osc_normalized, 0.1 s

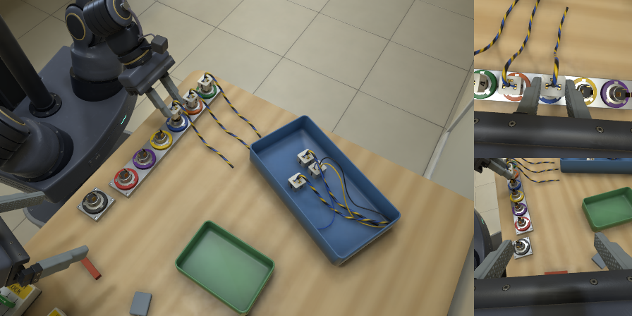R 404 -355 205, 29 69 -66, 91 -41 -2, 110. L 401 -1 79, 53 -11 -84, -20 -98 0, 32. Camera 731 -457 741, -19 49 -85, 93 36 0

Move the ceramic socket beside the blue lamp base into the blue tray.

[0.000, 0.000, 0.000, 0.000, 0.000, 0.000, -1.00, 0.028, 0.001, 0.126, 0.008, -0.011, -0.027, 1.00]
